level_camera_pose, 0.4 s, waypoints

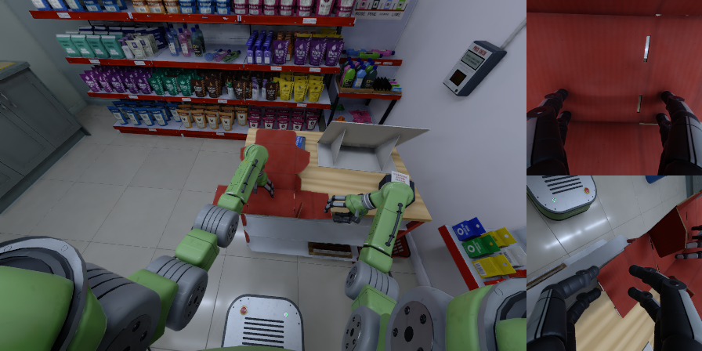R 298 715 364, -53 83 16, -71 -54 45, 41, tips 19 -28 147, 18 29 147, -18 28 146, -18 -29 146. L -28 748 492, 0 100 1, -100 0 9, 126, tips 19 74 146, 18 -74 146, -18 -74 147, -18 74 147. Base. Head 5 52. Camera 1622, 0 78 62, 100 0 0
R574679341447583516429446545041t500500500i500500500m500500500r500500500 L493687373500600501400500509126t500500500i500500500m500500500r500500500 B500500500 E500500

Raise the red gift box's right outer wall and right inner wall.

R568688339441579516423439521041r500501500 L493689373500600500400500509126t500498501i500502501m500502500r500497501 B501499500 E499500
